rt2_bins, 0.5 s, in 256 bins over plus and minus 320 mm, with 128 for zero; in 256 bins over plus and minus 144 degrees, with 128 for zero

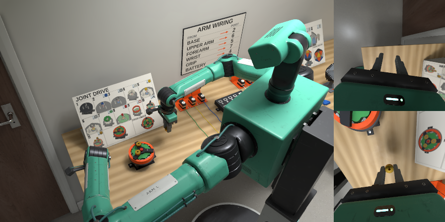R 515 28 906, 0 -1 -100, 96 -29 0, 24. L 509 504 945, 30 17 -94, 86 -48 18, 36. Base. Camera -191 769 1996, 50 -52 -69, -72 -70 1

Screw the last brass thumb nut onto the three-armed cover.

0 126 147 132 128 128 171 254 128 128 128 128 128 128 172 128 128 128
